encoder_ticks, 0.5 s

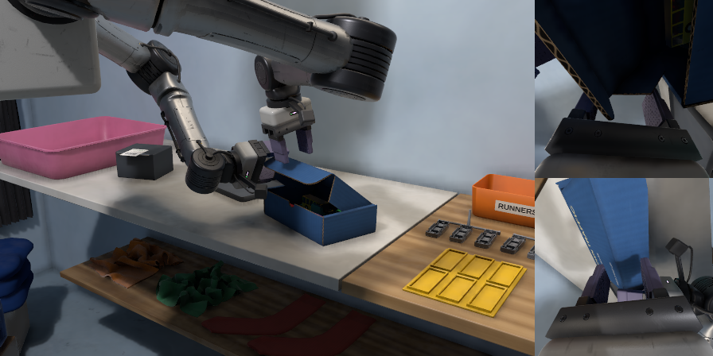R joints 72 14 -92 95 60 -83 -8, 502 24 164, 21 0 -98, -98 -2 -21, 49. L joints 62 27 -121 102 -36 -94 3, 516 118 121, 100 2 -2, -3 49 -87, 65. Torso joints 411. Base. Camera -91 -892 431, 48 83 -28, 86 -50 -1
2863,2204,998,3125,2727,1100,1957,49,2757,2356,674,3213,1640,980,2079,65,411,0,0,2048

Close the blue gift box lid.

2849,2200,990,3108,2713,1117,1951,49,2751,2366,682,3217,1633,980,2102,64,411,0,0,2048
